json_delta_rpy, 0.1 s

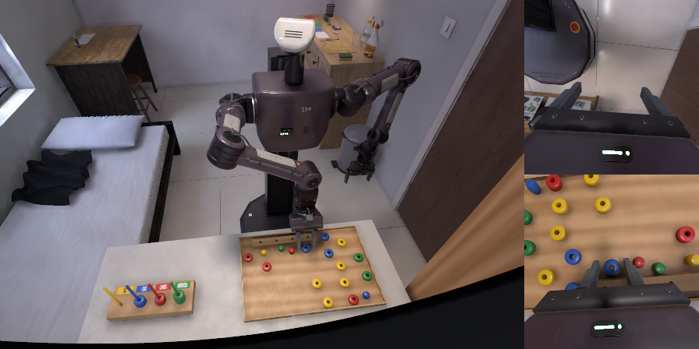R 480 -10 799, 50 -1 -87, -2 -100 0, 44. L 53 380 644, 0 0 -100, 0 100 0, 110. Base. Camera 976 -221 1697, -70 8 -71, 12 99 -1

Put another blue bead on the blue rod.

{"right": {"position": {"x": -0.6, "y": 0.7, "z": -4.9}, "rotation": {"roll": 0.2, "pitch": -0.3, "yaw": 0.5}}}
